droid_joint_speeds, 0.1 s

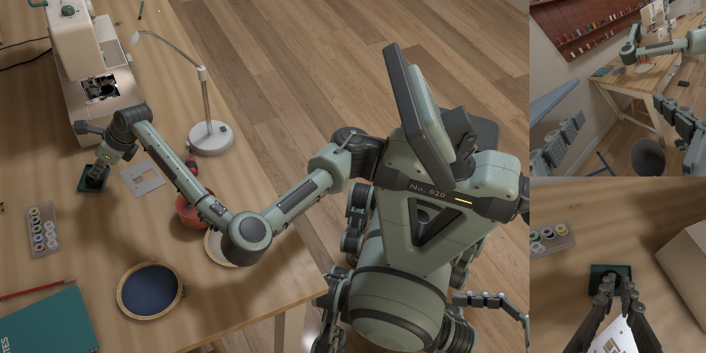R joints 97 16 71 98 100 77 -34, 297 -771 29, 8 -57 -82, -99 -14 0, 11. L joints 57 40 -16 118 -70 76 -26, 460 47 163, 12 -95 -30, -97 -6 -22, 116. Torso joints 77. Camera 848 -110 913, -59 -24 -77, -37 93 -1

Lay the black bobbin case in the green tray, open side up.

[0.00, 0.00, 0.00, 0.00, 0.00, 0.00, 0.00, 0.78, 0.00, 0.00, 0.00, 0.00, 0.00, 0.00, 0.00, 0.00, 0.000]
